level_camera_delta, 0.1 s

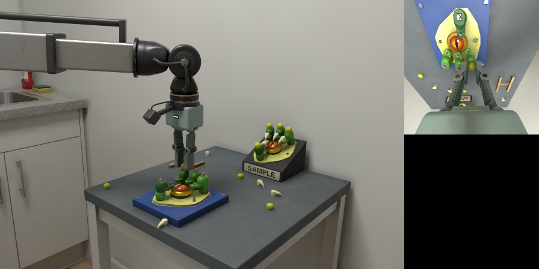R -38 283 794, -1 100 1, -74 -1 67, 15. Base. Camera 366, 0 27 96, 100 -1 0

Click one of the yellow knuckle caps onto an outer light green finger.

R500508500500500500493 B500500500
